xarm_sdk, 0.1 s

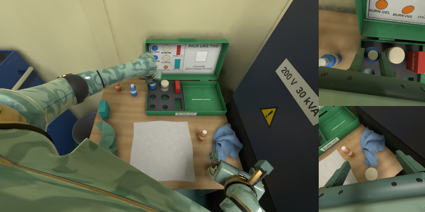R 336 -121 158, 74 -1 -67, -1 -100 0, 110. L 596 347 96, 44 16 -88, 35 -94 0, 35. Base. Head 29 54. Camera 105 35 663, 51 28 -81, 48 -88 0
right.set_servo_cartesian([336.2, -120.6, 157.9, -179.8, -47.9, -0.8])
right.set_gripper_position(850)
left.set_servo_cartesian([595.9, 347.3, 96.1, 179.8, -28.2, 20.7])
left.set_gripper_position(270)
base.move(0.0, 0.0, 0.0)
head.move(28.7, 54.3)

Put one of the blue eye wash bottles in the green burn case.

right.set_servo_cartesian([336.1, -120.7, 157.9, -179.8, -47.9, -0.8])
left.set_servo_cartesian([595.3, 346.9, 92.0, 179.8, -28.3, 20.6])
left.set_gripper_position(232)
base.move(0.2, 0.0, 0.0)
head.move(28.5, 54.4)
